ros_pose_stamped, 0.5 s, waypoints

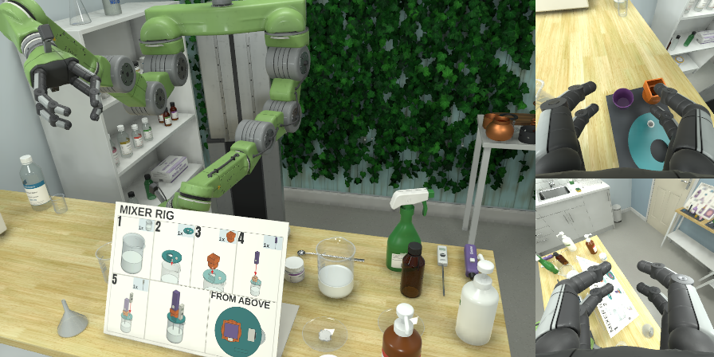R 764 -150 518, 57 58 -57, 71 -70 0, 35, tips 18 -26 147, 18 25 147, -18 26 147, -18 -26 147. L 482 -194 79, -40 -69 -60, -87 50 0, 81, tips 18 49 147, 18 -48 147, -18 -48 147, -18 48 147. Base. Camera 1507 266 769, -88 -10 -47, -8 99 -7
right_pose: {position: {x: 0.7644, y: -0.1500, z: 0.5179}, orientation: {x: -0.819, y: -0.341, z: -0.425, w: 0.180}}
right_gripper: {position: 0.0354}
right_thumb: {thumb_x: 0.0184, thumb_y: -0.0260, thumb_z: 0.1468}
right_index: {index_x: 0.0184, index_y: 0.0255, index_z: 0.1466}
right_middle: {middle_x: -0.0184, middle_y: 0.0255, middle_z: 0.1466}
right_ring: {ring_x: -0.0184, ring_y: -0.0255, ring_z: 0.1466}
left_pose: {position: {x: 0.4819, y: -0.1937, z: 0.0786}, orientation: {x: 0.447, y: -0.776, z: 0.223, w: 0.386}}
left_gripper: {position: 0.0811}
left_thumb: {thumb_x: 0.0184, thumb_y: 0.0489, thumb_z: 0.1471}
left_index: {index_x: 0.0184, index_y: -0.0482, index_z: 0.1472}
left_middle: {middle_x: -0.0184, middle_y: -0.0482, middle_z: 0.1472}
left_ring: {ring_x: -0.0184, ring_y: 0.0479, ring_z: 0.1471}
base: {forward: 0.0000, left: 0.0000, turn_left: 0.000}

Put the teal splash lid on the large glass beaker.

right_pose: {position: {x: 0.7638, y: -0.1503, z: 0.5181}, orientation: {x: -0.819, y: -0.341, z: -0.425, w: 0.179}}
right_gripper: {position: 0.0350}
right_thumb: {thumb_x: 0.0184, thumb_y: -0.0259, thumb_z: 0.1469}
right_index: {index_x: 0.0184, index_y: 0.0253, index_z: 0.1469}
right_middle: {middle_x: -0.0184, middle_y: 0.0253, middle_z: 0.1469}
right_ring: {ring_x: -0.0184, ring_y: -0.0253, ring_z: 0.1469}
left_pose: {position: {x: 0.4660, y: -0.1515, z: 0.0815}, orientation: {x: 0.428, y: -0.882, z: 0.096, w: 0.174}}
left_gripper: {position: 0.1077}
left_thumb: {thumb_x: 0.0184, thumb_y: 0.0622, thumb_z: 0.1470}
left_index: {index_x: 0.0184, index_y: -0.0622, index_z: 0.1468}
left_middle: {middle_x: -0.0184, middle_y: -0.0618, middle_z: 0.1467}
left_ring: {ring_x: -0.0184, ring_y: 0.0622, ring_z: 0.1470}
base: {forward: -0.0001, left: 0.0000, turn_left: 0.000}
